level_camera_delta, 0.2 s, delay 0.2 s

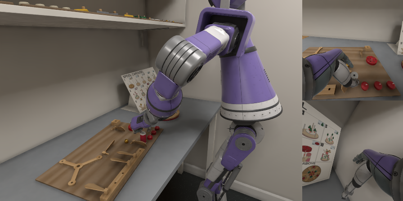R 184 329 1429, -5 91 42, -12 -42 90, 96, tips 15 -12 123, 21 106 124, 4 106 125, -13 107 122. L -60 414 763, 9 83 55, 99 0 -16, 27, tips 15 -18 124, 15 -75 126, 6 -44 74, -10 -41 66. Base. Camera 501, -1 33 94, 100 4 0

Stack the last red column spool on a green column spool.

R500500500t500500500i500500500r500500500 L500526501500500500501t500501500i500500500m500500500r500500499 B500500500
